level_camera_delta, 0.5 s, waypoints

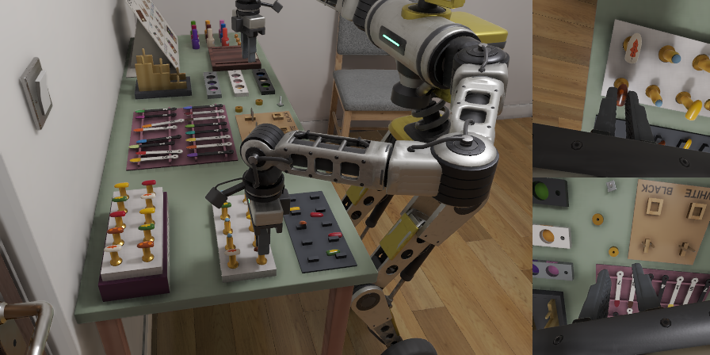R -47 455 1264, 0 100 0, 49 0 -87, 27. L -2 575 607, -1 100 -1, -18 0 98, 12. Base. Camera 636, 0 57 82, 100 -1 0

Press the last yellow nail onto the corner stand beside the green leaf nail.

R500499500 L502494501500495499513 B500500500
